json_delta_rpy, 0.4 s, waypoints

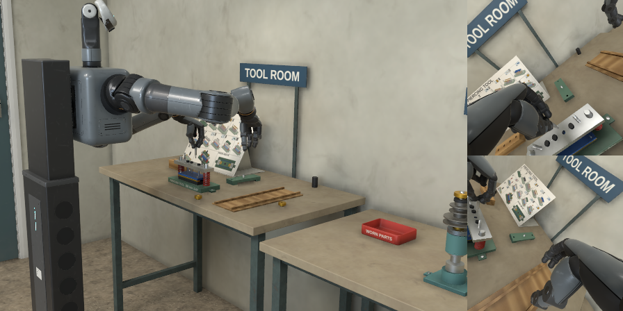R 574 -211 1014, 1 0 -100, 88 47 1, 58, tips 16 9 124, 27 84 125, 6 84 125, -13 40 67. L 531 75 979, 5 0 -100, -100 -1 -5, 3, tips 17 -38 124, 24 -57 124, 6 -58 125, -14 -43 56. Base. Camera -763 -1735 1393, 63 75 -20, 77 -64 1

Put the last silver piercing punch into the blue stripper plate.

{"right": {"position": {"x": 0.0, "y": 0.8, "z": 0.3}, "thumb": {"thumb_x": -0.1, "thumb_y": 0.1, "thumb_z": 0.0}, "index": {"index_x": 0.4, "index_y": 0.1, "index_z": 0.0}, "middle": {"middle_x": 0.0, "middle_y": 1.1, "middle_z": 0.0}, "ring": {"ring_x": -0.2, "ring_y": 0.0, "ring_z": 0.1}}, "left": {"position": {"x": -0.3, "y": -0.9, "z": -14.1}, "rotation": {"roll": -0.2, "pitch": 0.1, "yaw": 0.0}, "grip": 0.00, "thumb": {"thumb_x": 0.9, "thumb_y": -10.8, "thumb_z": -3.6}, "index": {"index_x": 0.0, "index_y": 4.7, "index_z": -1.6}, "middle": {"middle_x": 0.0, "middle_y": 5.7, "middle_z": -2.6}, "ring": {"ring_x": 0.2, "ring_y": 0.4, "ring_z": 0.3}}, "base": {"forward": 0.1, "left": 0.0, "turn_left": 0.0}}
